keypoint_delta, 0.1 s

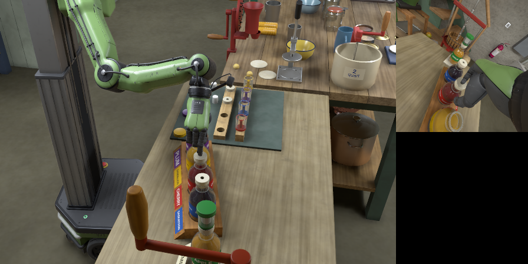R 7 754 961, 1 100 -2, -18 -2 -98, 26, tips 15 19 124, 14 75 124, 6 44 74, -10 40 66. Base. Camera 941, 0 59 81, 100 1 0

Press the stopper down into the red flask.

R497509502497501504497500495t500500500i501501501m500500500r500500500 B500500500
